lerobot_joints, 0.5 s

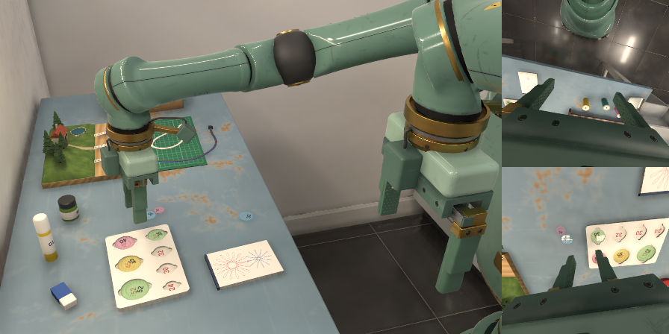R joints 73 32 -55 62 97 -111 45, 631 -295 50, 8 3 -100, -23 97 1, 38. L joints 126 21 -102 123 136 -90 124, 349 45 210, 0 0 -100, 0 100 0, 110. Torso joints 277. Camera 611 381 552, -21 -81 -55, -97 25 0
{"right_j1.pos": 73.2, "right_j2.pos": 31.6, "right_j3.pos": -55.5, "right_j4.pos": 61.9, "right_j5.pos": 96.6, "right_j6.pos": -110.5, "right_j7.pos": 44.7, "right_grip.pos": 34, "left_j1.pos": 125.8, "left_j2.pos": 21.0, "left_j3.pos": -101.9, "left_j4.pos": 123.4, "left_j5.pos": 135.8, "left_j6.pos": -90.1, "left_j7.pos": 124.0, "left_grip.pos": 100, "t1.pos": 277.3}

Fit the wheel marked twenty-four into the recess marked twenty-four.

{"right_j1.pos": 67.9, "right_j2.pos": 40.2, "right_j3.pos": -52.9, "right_j4.pos": 70.4, "right_j5.pos": 99.4, "right_j6.pos": -110.7, "right_j7.pos": 28.7, "right_grip.pos": 28, "left_j1.pos": 125.8, "left_j2.pos": 21.0, "left_j3.pos": -101.9, "left_j4.pos": 123.4, "left_j5.pos": 135.8, "left_j6.pos": -90.1, "left_j7.pos": 124.0, "left_grip.pos": 100, "t1.pos": 277.3}
